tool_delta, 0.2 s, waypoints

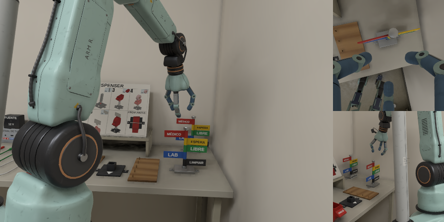R 59 122 818, 17 94 29, 73 8 -67, 59, tips 0 -38 146, 33 18 147, -33 19 147. Base. Camera 407, 1 16 99, 100 -4 0

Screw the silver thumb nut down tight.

done
